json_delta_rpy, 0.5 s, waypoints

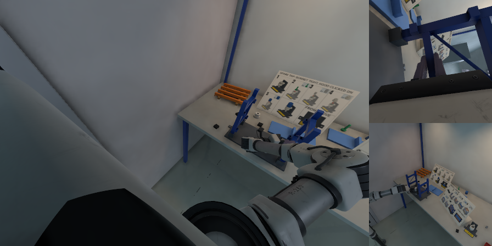R 856 -205 102, 54 -84 1, 0 1 100, 18. Base. Head 34 46. Camera 236 46 642, 57 39 -72, 57 -82 0

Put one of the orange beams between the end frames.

{"arm": {"position": {"x": 0.0, "y": 0.1, "z": -1.0}, "rotation": {"roll": 0.3, "pitch": -0.3, "yaw": 0.0}, "grip": 0.34}, "base": {"forward": -0.2, "left": 0.3, "turn_left": 0.0}}
